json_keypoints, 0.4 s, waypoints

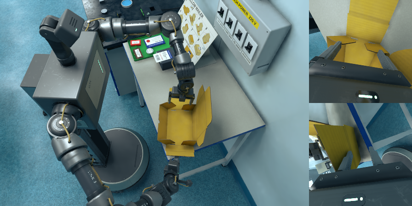R 508 -223 933, 20 79 -58, 2 -59 -80, 50. L 508 100 975, -9 0 -100, 100 1 -9, 109. Base. Camera 484 -594 2121, -9 51 -86, 99 9 -5
{"right": {"points": [484.3, -317.8, 1002.9, 507.6, -202.2, 961.4, 508.6, -243.7, 905.2]}, "left": {"points": [519.3, 100.8, 1094.6, 572.2, 101.3, 969.0, 443.8, 99.4, 981.2]}, "base": [0.0, 0.0, 0.000]}

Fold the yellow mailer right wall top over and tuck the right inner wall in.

{"right": {"points": [486.1, -268.6, 1023.4, 508.9, -152.9, 981.8, 509.8, -194.6, 925.4]}, "left": {"points": [519.8, 103.7, 1078.5, 573.0, 104.0, 952.9, 443.6, 102.0, 965.3]}, "base": [0.0, 0.0, 0.001]}
